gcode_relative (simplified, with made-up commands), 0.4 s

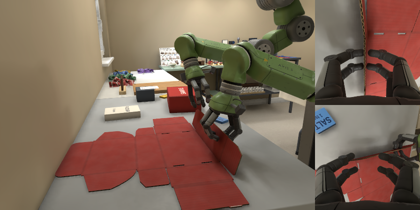R 411 -100 111, -12 44 -89, 7 90 43, 53, tips 18 -36 142, 18 33 138, -18 33 138, -18 -32 138. L 423 84 49, 24 0 -97, 97 0 24, 5, tips 18 8 131, 18 -14 131, -18 -16 131, -18 5 130. Base. Camera 666 675 346, -11 -96 -28, -99 12 -4

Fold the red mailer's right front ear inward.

T1 G91 G1 X-23.1 Y-6.7 Z-33.6 A3.1 B3.3 C-0.2 S60.3
T1 M100 (thumb) 0.0 -2.7 -0.5
T1 M100 (index) 0.0 4.8 1.0
T1 M100 (middle) 0.0 4.3 0.2
T1 M100 (ring) 0.0 -4.5 0.5
T2 G91 G1 X1.4 Y-0.5 Z-7.4 A0.0 B0.0 C0.0 S0.0
T2 M100 (thumb) 0.0 -7.7 -6.7
T2 M100 (index) 0.0 16.2 -9.1
T2 M100 (middle) 0.0 17.1 -8.7
T2 M100 (ring) 0.0 -16.7 -10.2
